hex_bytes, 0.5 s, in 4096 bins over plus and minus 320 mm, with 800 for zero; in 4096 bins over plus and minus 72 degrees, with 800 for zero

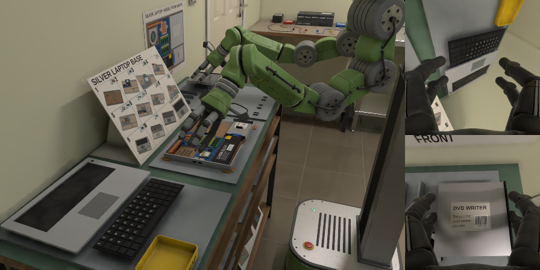R -10 525 1585, -61 76 23, 35 0 94, 115, tips 18 -66 147, 18 65 146, -18 69 146, -18 -70 146. L -29 435 770, -54 71 -45, -16 -61 -78, 84, tips 18 50 147, 18 -50 146, -18 -51 146, -18 50 146. Base. Camera 1392, 0 47 88, 100 1 0

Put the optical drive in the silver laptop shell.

8147D67C980080080015F8008008008008008008007DD7FF8008247FF80080080080080080055F800800800800800800800800800800800800800800800
